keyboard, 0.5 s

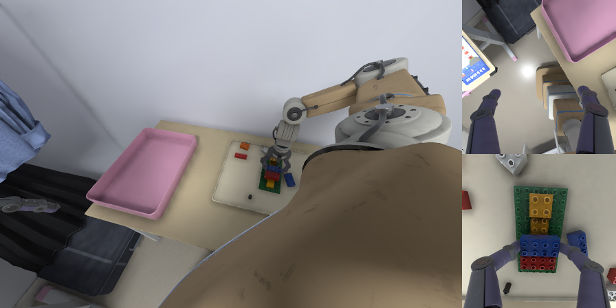R 196 597 394, 1 100 0, 97 -1 -26, 57, tips 0 -35 145, 0 38 145. L -408 301 55, 0 100 0, 71 0 71, 126, tips 0 75 146, 0 -74 147. Base. Head -45 51. Camera 1391, 0 78 63, 100 0 0

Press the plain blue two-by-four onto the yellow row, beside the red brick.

R> f8 x15
